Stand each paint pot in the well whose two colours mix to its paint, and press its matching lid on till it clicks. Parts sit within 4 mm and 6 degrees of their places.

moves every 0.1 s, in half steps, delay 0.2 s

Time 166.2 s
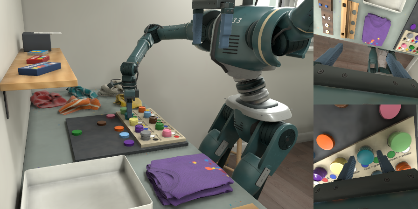C517 R469609564500600500484500599054e496519625 L532515425499600500463500593110e606465411

R403488467
R401506465e459508429
R414524470e465514430
R430530477
R457530485
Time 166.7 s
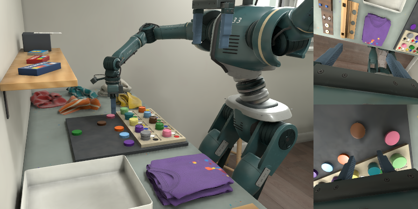C517 R447605556501600500484500599054e487520610 L532515425499600500463500593110e606465410

R477524492
R492516499
hold
hold
hold
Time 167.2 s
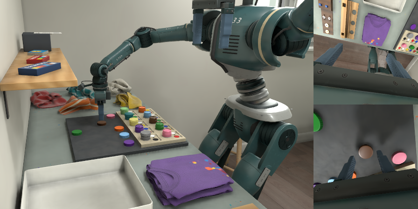C517 R439611554500600500484500599054e485524604 L532515425499600500463500593110e606465411

R500518500
R500536500
R500536500
R500524500500500500475
R502512500
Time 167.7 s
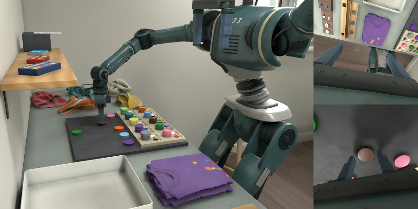C517 R439616554500600500484500599054e485526603 L532515425499600500463500593110e606465411

hold
R502500502
hold
hold
hold
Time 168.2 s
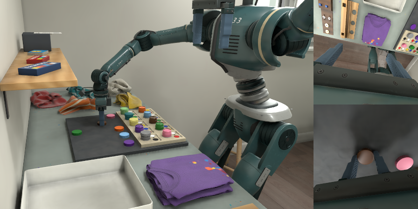C517 R439618554500600500484500599039e485527602 L532515425499600500463500593110e606465411

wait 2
R504486500
R512470499
R534454500
R560446502
R580452500
R590466501
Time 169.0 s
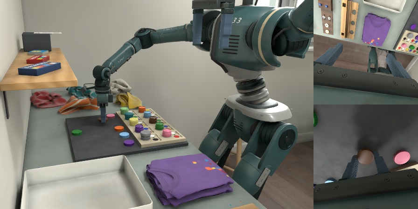C517 R443613554500600500484500599039e486524606 L532515425499600500463500593110e606465411

R598478501e521480543
R600484501e519482535
R602490499
R600494499
R600500501
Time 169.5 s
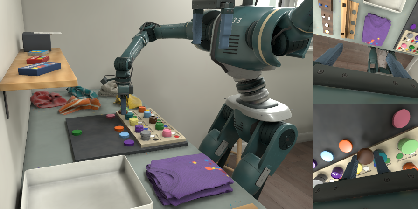C517 R466604554500600500484500599039e491517619 L532515425499600500463500593110e606465411

R596506501500500500500
R584510500
R566512499
R544514499
R524512500
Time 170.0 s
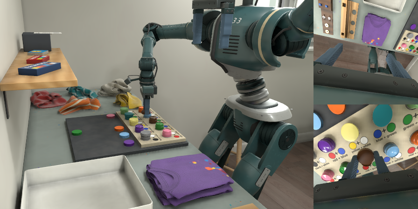C517 R493604554500600500484500599039e495520624 L532515425499600500463500593110e606465411

R510508501
R502502500
hold
hold
hold
